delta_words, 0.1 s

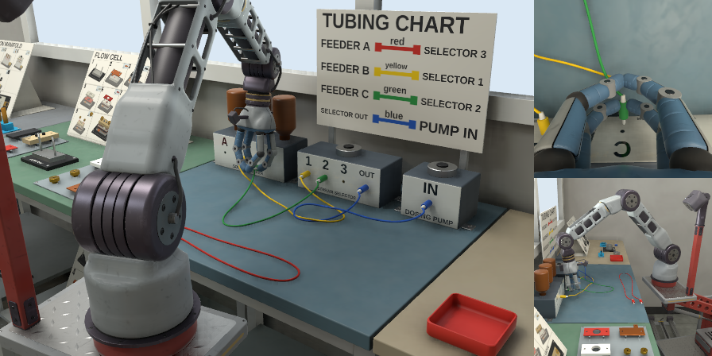R -51 457 1306, -12 98 -14, -76 0 65, 0, tips 18 -4 145, 18 6 145, -18 11 144, -18 -11 144. Base. Camera 512, -1 35 94, 100 3 0

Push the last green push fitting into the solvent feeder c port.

R right 1 tipaway 0t500525484i500466476m500468481r500532481 B500500500
